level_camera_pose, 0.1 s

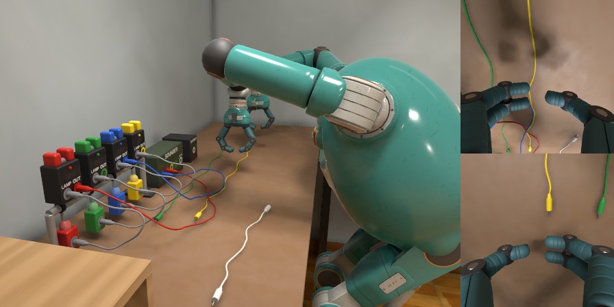R 112 325 1439, 2 99 15, -97 -1 24, 19, tips 0 -18 130, 12 18 131, -12 18 131. L 18 341 1150, -3 99 -14, 97 -1 -26, 19, tips 0 19 130, 12 -18 131, -12 -18 131. Base. Camera 414, 0 29 96, 100 0 0
R528581610502599515403499524019t500500500i500500500m500500500 L504585537497599486597499474019t500500500i500500500m500500500 B500500500

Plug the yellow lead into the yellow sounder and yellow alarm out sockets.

R522587605503599515403499525019t500499500m500501500 L503588538497599486597499474020
